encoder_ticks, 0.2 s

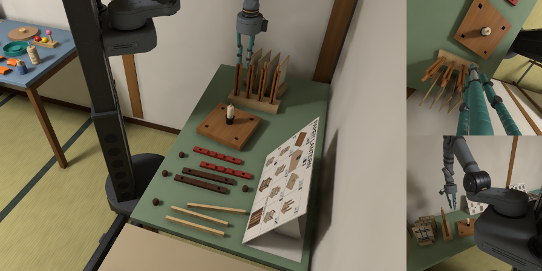R joints -5 28 34 120 -9 31 29, 516 -112 288, 0 -1 -100, -85 -52 0, 30. Torso joints 919. Base. Camera 46 -1245 999, 18 70 -69, 97 -24 0
1986,2368,2432,3409,1949,2397,2377,30,919,0,0,2048

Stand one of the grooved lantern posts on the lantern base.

2006,2268,2408,3352,1937,2492,2135,28,919,0,0,2048
